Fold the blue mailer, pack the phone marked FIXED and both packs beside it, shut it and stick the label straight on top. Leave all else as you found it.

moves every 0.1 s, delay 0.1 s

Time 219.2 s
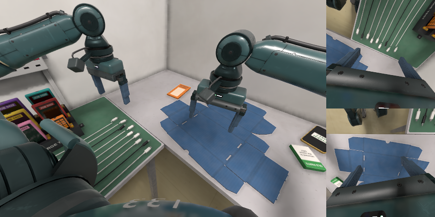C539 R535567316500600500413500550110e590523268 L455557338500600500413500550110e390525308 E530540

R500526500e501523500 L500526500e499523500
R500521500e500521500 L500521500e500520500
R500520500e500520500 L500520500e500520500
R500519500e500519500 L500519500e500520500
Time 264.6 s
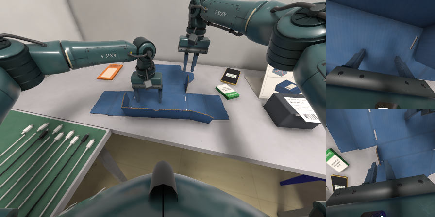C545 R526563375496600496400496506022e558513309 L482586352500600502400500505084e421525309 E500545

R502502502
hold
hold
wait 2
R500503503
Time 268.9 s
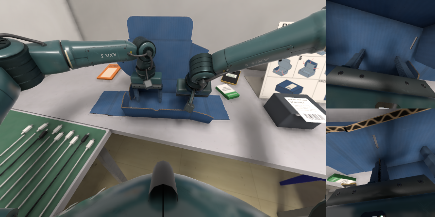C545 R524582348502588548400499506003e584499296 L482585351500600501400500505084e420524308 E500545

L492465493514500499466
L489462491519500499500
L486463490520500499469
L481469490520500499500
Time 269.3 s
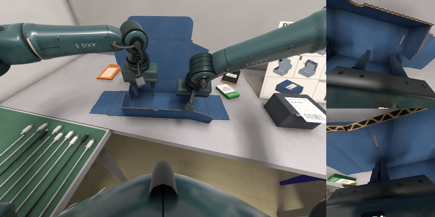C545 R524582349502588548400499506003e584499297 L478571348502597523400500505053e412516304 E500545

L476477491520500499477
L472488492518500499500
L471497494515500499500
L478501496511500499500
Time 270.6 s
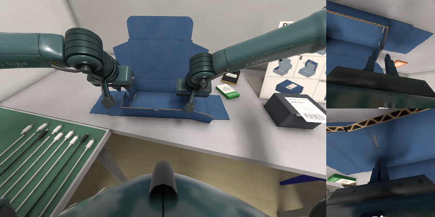C545 R524582349503588548400499507003e583499297 L462568344504582557400501505025e389516290 E500545

R501508502502500500500 L501533507500500500495
L501525508
R501506501 L501518509500500500494
L501513511
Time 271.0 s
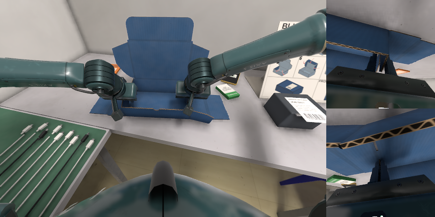C545 R524583349503586551400500507003e583500297 L463580347504582557400501505017e391522293 E500545

L501508513500500500497
L501507515
L502507516
L502506510
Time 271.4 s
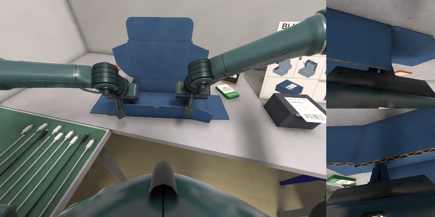C545 R524583349503586551400500507003e583500298 L463583352504582557400501505013e392523295 E500545

hold
R501505501
hold
hold
R501502502496501500500 L500503499
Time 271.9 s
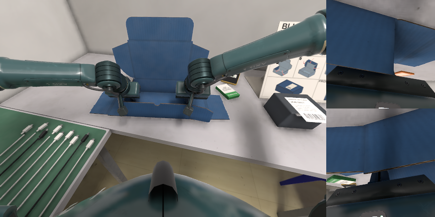C545 R524583349503586551400500507003e583500298 L463583354504582557400501506013e393523295 E500545

R500499503493501500500 L500502496
R500498503495500500500
hold
R501501501500500500500
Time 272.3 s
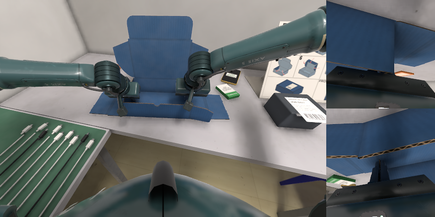C545 R524582349503589545400500507003e583500297 L463583353504582557400501506013e393523295 E500545

L500503499501500500487
hold
hold
hold
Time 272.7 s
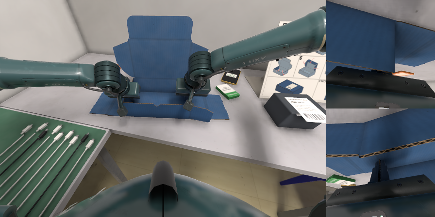C545 R524582349503589545400500507002e583500297 L463583353504582557400501505002e393523295 E500545

hold
hold
R500501501500500500519
hold
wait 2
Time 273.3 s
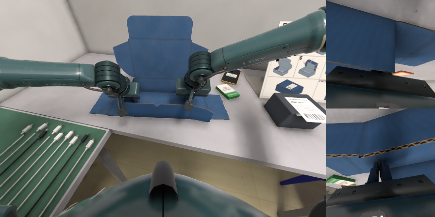C545 R524583349503589545400500507020e583500297 L463583353504582557400501505002e393523295 E500545

hold
hold
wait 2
R500489496
R499470489
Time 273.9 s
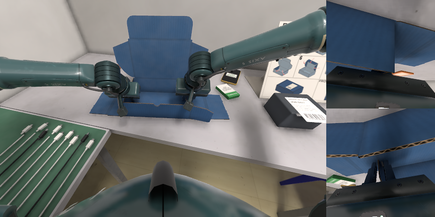C545 R524582349503589545400500507021e583499297 L463583353504582557400501505002e393523295 E500545

R501461481497500501496e510478482
R504468473493500502500
R507480466488500503493
R509490461484499504500
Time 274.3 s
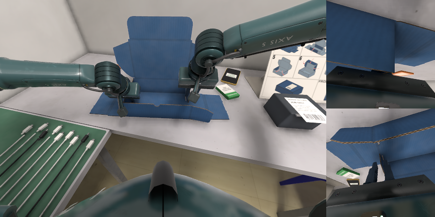C545 R524569341501591541400498507017e588493291 L463583353504582557400501505002e393523295 E500545

R510494457482499505496
R511496456482499505500
R506501464484499504495e515506491
R497510477487499503500
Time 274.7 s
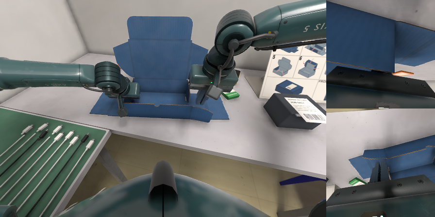C545 R529566323494598517400493506003e599495284 L463583353504582557400501506002e393523295 E500545

R486521493491500501500
R476531508
R484529514
R509515510
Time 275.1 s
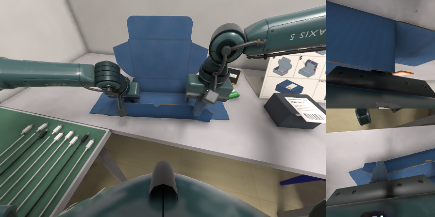C545 R523573319492600504401492507000e594498290 L463583353504582557400501506002e393523295 E500545

R527503506e521505488
R532500505e526504483
R524500512e516505490
R511501524500500500500e501505503
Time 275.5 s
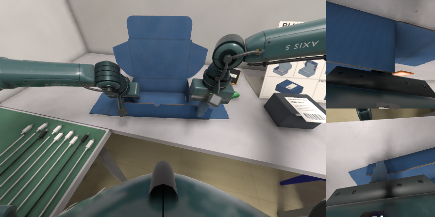C545 R533577323491600504401491507000e601502287 L463583353503582557400501505002e393523295 E500545

R494501531e486503514
R480500531
R471500524
R468500515
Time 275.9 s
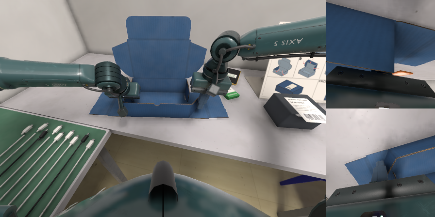C545 R530577334491600504401491507000e595503292 L463583353503582557400500505002e393523295 E500545

R468500504
R470501494
R476500489e483493504
R483500486
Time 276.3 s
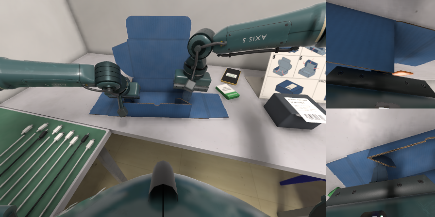C545 R515577336492600504401491507000e582502299 L463583353503582557400501505002e393523295 E500545

R488500487
R493500490
R497500494
R499500497
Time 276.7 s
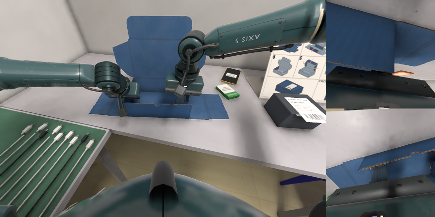C545 R511577331492600504401491507000e581500299 L463583353504582557400501506002e393523295 E500545

hold
hold
R503481505
R508463510
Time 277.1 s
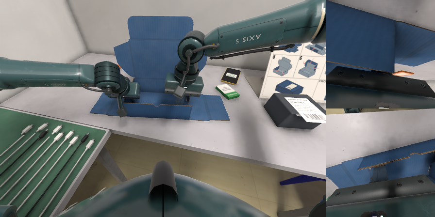C545 R511577330491600504401491507000e581500298 L464583353504582557400501506002e393523295 E500545

R520466513500500503500 L500504500
R531480513500500506510
R540490514501500508508e539509482 L500503500500500498500
R543496514501500509506e540513480 L500503500500500496500
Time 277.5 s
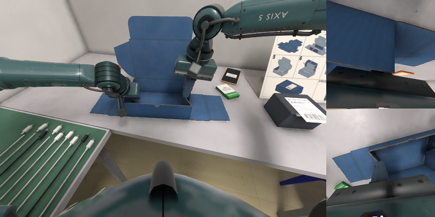C545 R521563336485599505401485507007e594500291 L464583353504582557400501506002e393523295 E500545

R545499513500500510500e539517479 L500503500500500494500
R545502512500500510500 L500503500500500494500
R544505510501501510500 L499503500500500494500
R543509507501501510500 L499503500500500494500
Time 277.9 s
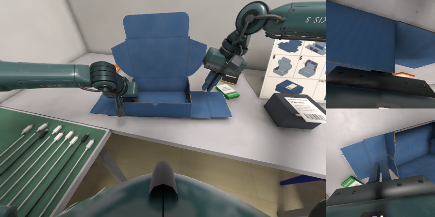C545 R541563341470595506405470507007e610509282 L463583353511582557401508506002e390525293 E500545

R542514504502501511503
R540517501502501511492
R536518499502501510500
R531516498502501509500e516517478
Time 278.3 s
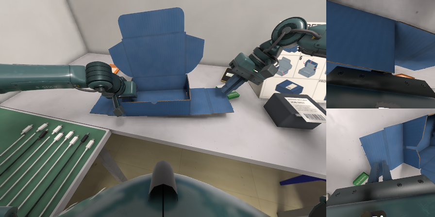C545 R559569342455589509411454507002e621520271 L463583353514581557401512506002e388525292 E500545

R522511499502500506500e510509484
R513507500501500503500
R505504500
hold
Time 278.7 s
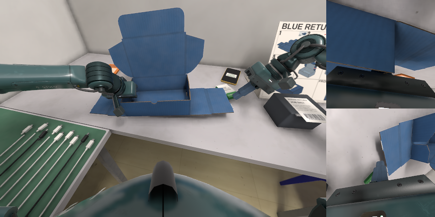C545 R567574342448584512416447506000e624523266 L463583353514581557401512506002e389525292 E500545

R500500500500500500500
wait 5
R500499500
R500498499
hold
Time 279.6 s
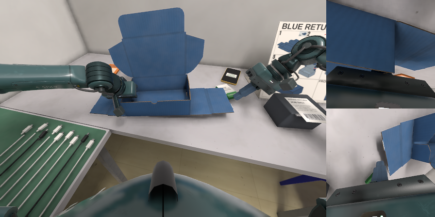C545 R567574342447584512416447506000e624523266 L463583353514581557401512506002e389525292 E500545

hold
hold
R496513500
R492525499
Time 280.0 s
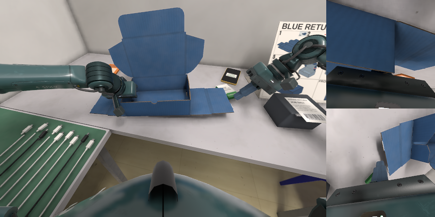C545 R567575341447584512416447506000e625524266 L463583353514581557401512506002e389525292 E500545

R485523500
R480512501
R483497501500501500500 L500504500500500500500
R490486501 L500504500500500501500
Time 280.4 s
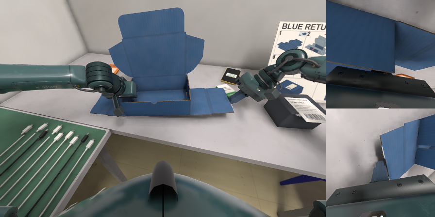C545 R560581341448584512416447507000e623525269 L463583353513581557401512506002e389525292 E500545

R494485501 L500504500500500502500
R493490501 L501504500501500504500
R492496501500500498500 L501504500501499505500
R489499501500500496500e494491508 L501504500501499505500
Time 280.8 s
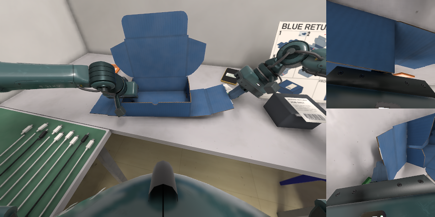C545 R558576342448585512416447507000e623523269 L463583353509582557400507506002e390524293 E500545

R483498501499500495500 L500504500501500504500
R478496502499500494500 L500504500501500503500
R475496502499500492500
R476499502499500492500
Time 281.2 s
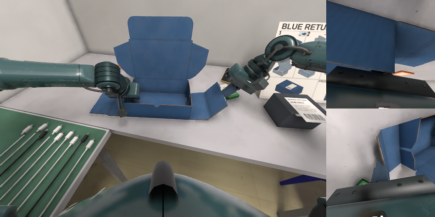C545 R551575342455589511411454507000e619519274 L464583353504582557400501506002e393523295 E500545

R483511501499500495500
R492521501
R497512500
R497497500e498494500
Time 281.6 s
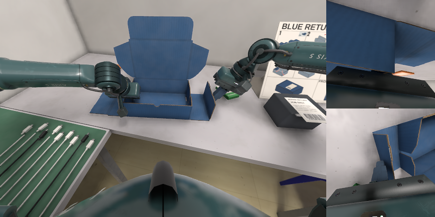C545 R546579342461592511409460508000e614517280 L464583353504582557400501506002e393523295 E500545

R494487501e497491501 Le502498500
R492483501
R489482501
R485481502
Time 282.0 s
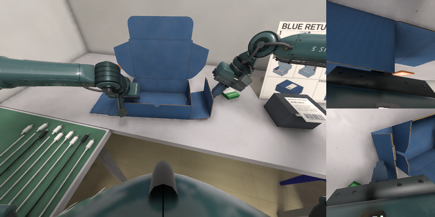C545 R543573343461592510408461508000e613514281 L464583353504582557400501506002e393522295 E500545

R479481502
R475481503501500499515
R472485503503501493500
R473490503504502487529e469473515
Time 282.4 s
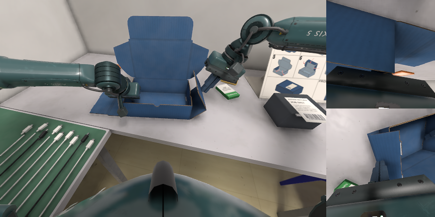C545 R532565344466593512407465508010e606508286 L464583353504582557400501506002e393522295 E500545

R479494502504501486500e469474513
R487497502504501488526
R490498502504501489500
R491499501504501489512
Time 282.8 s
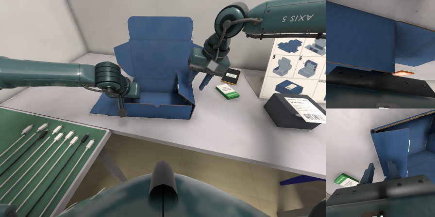C545 R525563344485597519402483508045e594499291 L464583353504582557400501506002e393522295 E500545

R492502501503500490500
R495506501503500492505
R496507501503500493500
R495508501502500494500 L500503499500500500511
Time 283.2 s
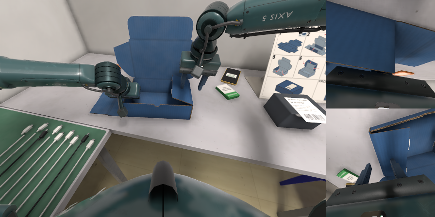C545 R523565344498597524400496508054e586495293 L464583353504582557400501506002e393522295 E500545

R494511500501500496500 L500502499
R494514500 L500501499
R494515500 L500498498
R496517500 L500495497
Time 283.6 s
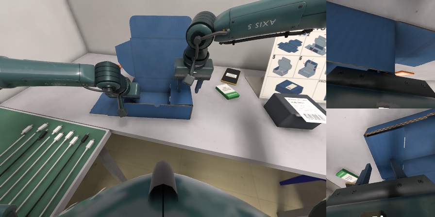C545 R521569345502597525400500508054e582496295 L464583353504582557400501506013e393522295 E500545

R498520500e495505505
R500523500499500500494e495506505
R502525499
R505524499501500500484
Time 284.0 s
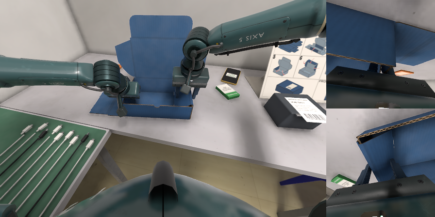C545 R520578344501597524400500508049e581498297 L464582352504582557400501506013e393521295 E500545

R507518500504500499500
R508510502507500499482
R507504502509500499500
R505501502509500499471e505498497
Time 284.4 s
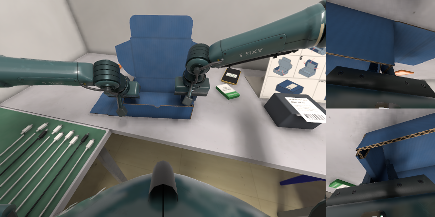C545 R523583345502594533400500508023e582498297 L464582352504582557400501506013e393521295 E500545

R503500502510500499500e503500499
R501501502510500499500
R500502502507500499500
R499502501
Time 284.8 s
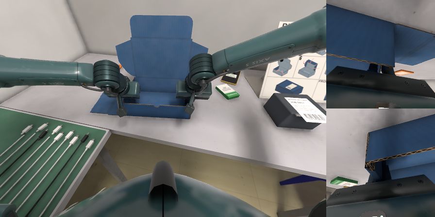C545 R524583345503589545400499507009e583498296 L464582352504582557400501506013e393522295 E500545

hold
hold
R500507501502501500500
R500513502503501500500e499510506
R500518502503501499500e499515508
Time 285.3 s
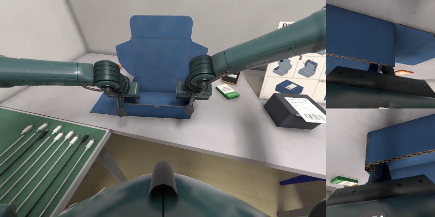C545 R524583346503589546400499508009e583498297 L464582352504582557400501506013e393522295 E500545

R500521502502501500500e499517509
R500522502502501500500e498514508
Re496511507
hold
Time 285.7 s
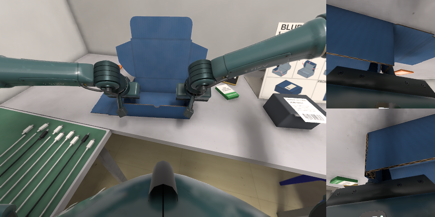C545 R524584347503587549400499508009e584502298 L464582352504582558400501506013e393522295 E500545

hold
R500502502500500500500
hold
hold
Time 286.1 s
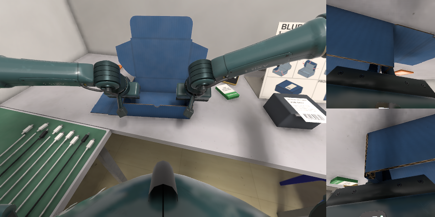C545 R524584346503588548400500508009e585501297 L464582352504582557400501506013e393522294 E500545

hold
hold
R500500500500500500500
hold
hold
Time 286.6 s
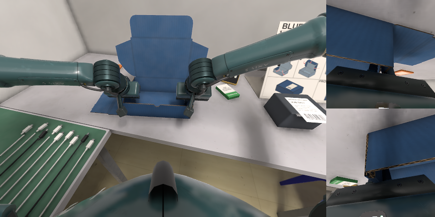C545 R524584346503588548400500508009e585501297 L464582352504582557400501506013e393521295 E500545

hold
R500503501501500500510
R500512501502500500506
R500520500502501499500
R501520499
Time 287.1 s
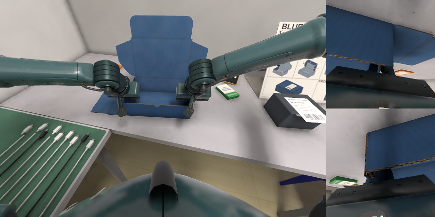C545 R524584347503587550400499508015e585502298 L464582352504582558400501506013e393522295 E500545

R501520499
hold
hold
hold
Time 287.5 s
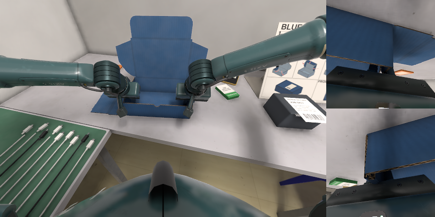C545 R524585347502588547400498508015e585502298 L464582352504582558400501506013e393522295 E500545

hold
R501511500501500498485 L500496500500500500508
R500505500499500498500 L499489498499500500500
R500503502500501498500 L497477495492500498500
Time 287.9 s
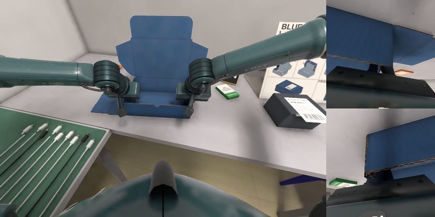C545 R524585346502589545400498507013e585502298 L464581352504582558400501506015e393521295 E500545

R499502503 L494468493485501496500
L488467494482502494500
R500502502502500501500 L482473497481503492493
R500502502502500502500 L472482501479503489500
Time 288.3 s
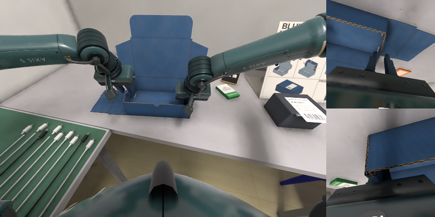C545 R524585346503590544400500508009e584502298 L461568349509590542400507507021e390516291 E500545

R500502502502500504500 L462490506478504487490
R500502502502500505500 L457498507480504486500
R501502502502501506500 L456505507484504486500
R501502502502501506500 L456512506491502486500
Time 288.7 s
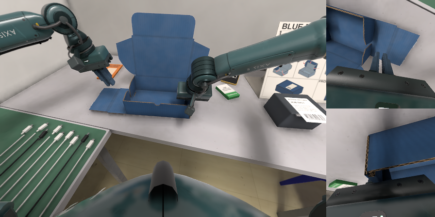C545 R524585346498590544400494508009e588503297 L443563351531595509405531506009e383522285 E500545

R500502502502500505500 L457518505498500487491
R500502502502500503500 L460520504501499489500
L466518503501499491500e489510486
L476513502500500493500
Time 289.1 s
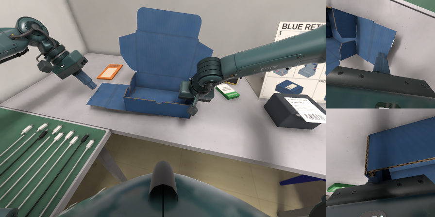C545 R524584346493589545401489508009e591504296 L426570353547588505412547506000e377529280 E500545

L486508502500500496500
L494504501
hold
hold
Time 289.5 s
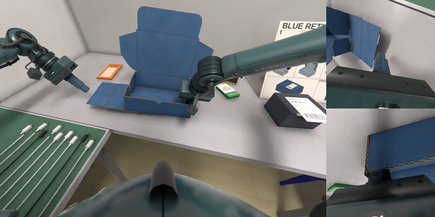C545 R524584346493589545401488508009e591504296 L419573353553585505415553505000e376530277 E500545

hold
L504514503
L508525504
L515523502
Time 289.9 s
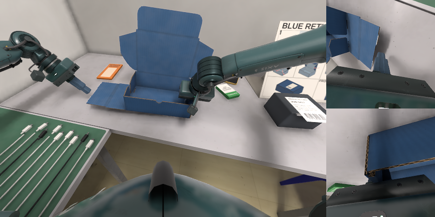C545 R524584346493589545401488508009e591504296 L420577354553585505415552505000e376531278 E500545

L521513500
L517500499
R500502502502500499500 L509489500
R500502502502500497500 L506486500
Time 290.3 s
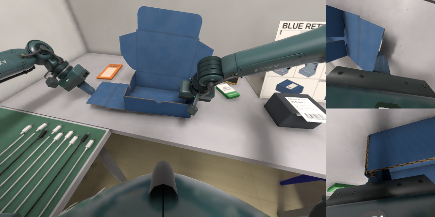C545 R524584346493589545401488508009e591504295 L426580354553585505415552505000e377533279 E500545

R499502502502500496500 L507490500
R499503502501500495500e488495504 L509495499500500501500
R499503502501500495500 L512497499500500504500
R499502502502500496500 L517496498500500506500
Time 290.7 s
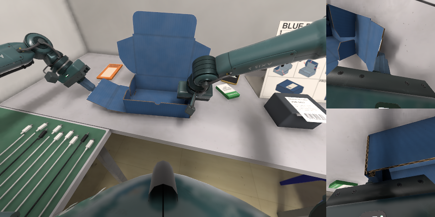C545 R524584346501590544400497508009e586502297 L430576354550586505414550505000e378531280 E500545

R500502502502500497500 L522494498501500507500
L525495498501500507500
L525499498500500508500
L518511499500500505500e508494509
